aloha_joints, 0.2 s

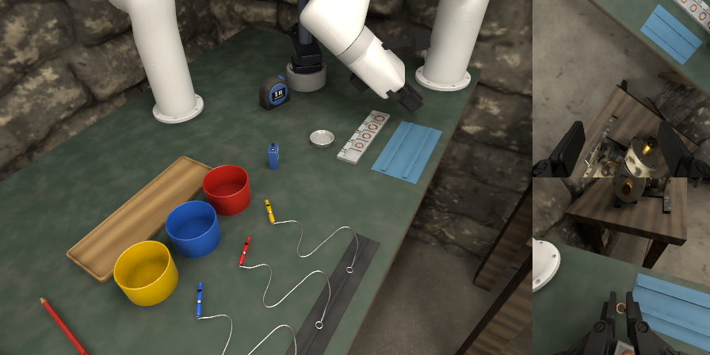R joints 127 32 -48 128 159 19 -135, 211 183 54, 25 70 -67, 94 -33 0, 13. L joints -30 -19 24 135 19 61 -107, 453 324 229, 6 -15 -99, -100 2 -7, 89. Camera 834 -130 470, -72 0 -69, 8 99 -9
[-0.515, -0.324, 0.413, 2.352, 0.328, 1.065, -1.875, 1.00, 2.215, 0.553, -0.845, 2.241, 2.780, 0.327, -2.353, 0.14]

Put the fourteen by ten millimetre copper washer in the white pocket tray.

[-0.515, -0.324, 0.413, 2.352, 0.328, 1.065, -1.875, 1.00, 2.208, 0.451, -0.919, 2.378, 2.714, 0.387, -2.397, 0.12]
